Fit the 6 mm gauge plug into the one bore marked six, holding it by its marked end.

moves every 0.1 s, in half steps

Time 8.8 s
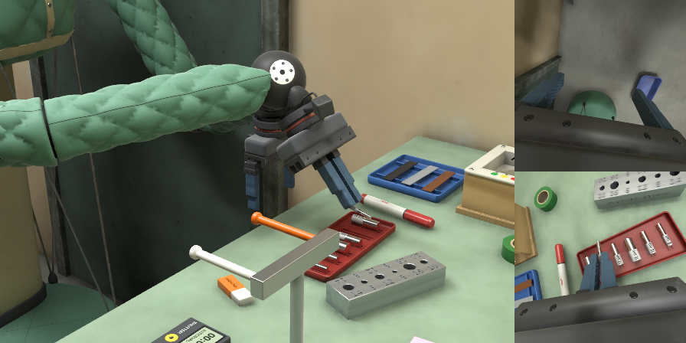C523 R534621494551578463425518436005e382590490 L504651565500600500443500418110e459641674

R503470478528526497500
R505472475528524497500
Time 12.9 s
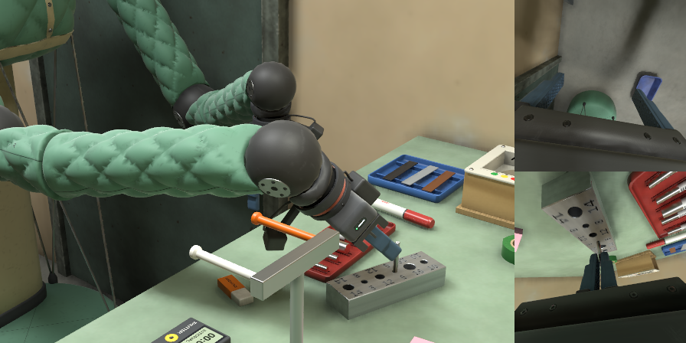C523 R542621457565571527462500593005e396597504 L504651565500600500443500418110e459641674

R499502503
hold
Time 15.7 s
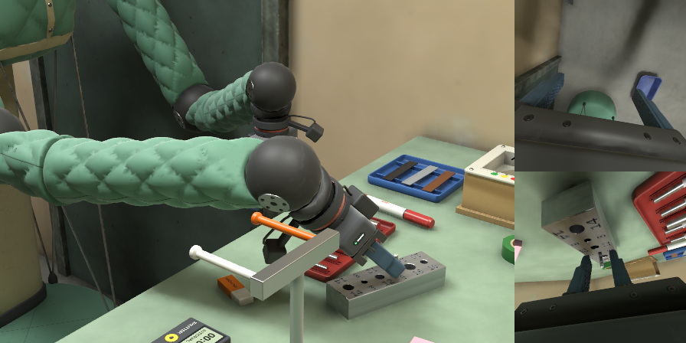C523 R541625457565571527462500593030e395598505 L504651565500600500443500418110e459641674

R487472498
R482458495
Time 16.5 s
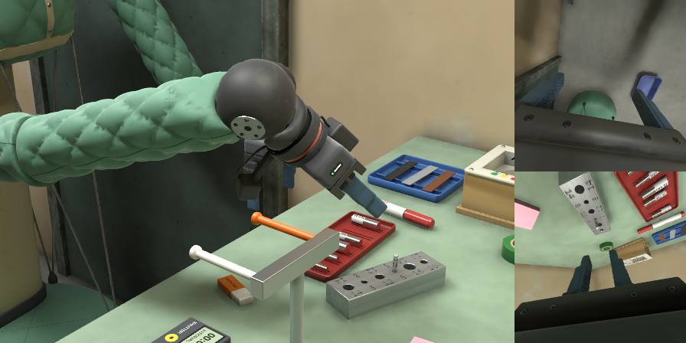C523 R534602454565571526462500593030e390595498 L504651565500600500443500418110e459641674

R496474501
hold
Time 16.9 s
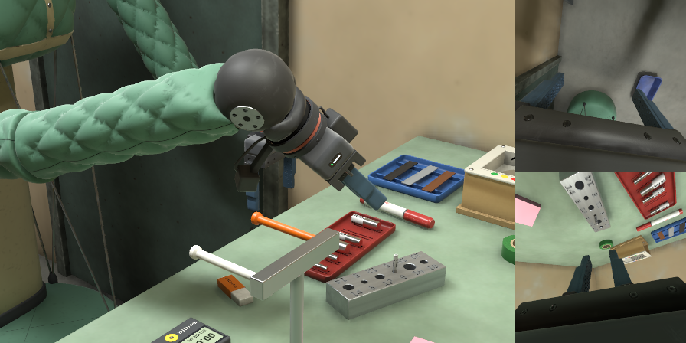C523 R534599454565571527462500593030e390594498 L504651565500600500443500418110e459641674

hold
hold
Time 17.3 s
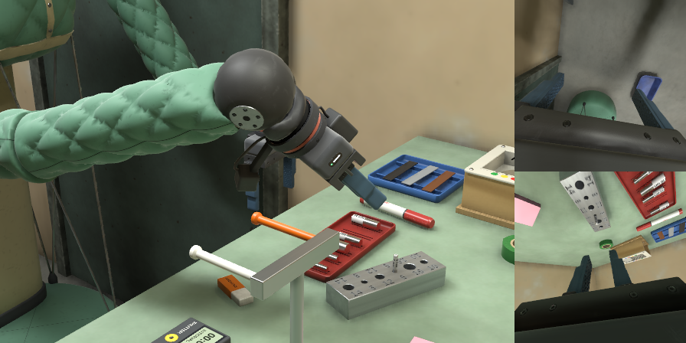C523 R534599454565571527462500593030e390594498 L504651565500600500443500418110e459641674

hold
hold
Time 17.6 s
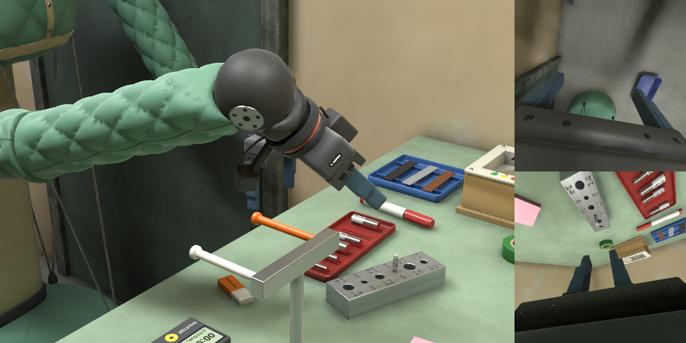C523 R534599454565571527462500593030e390593498 L504651565500600500443500418110e459641674

done
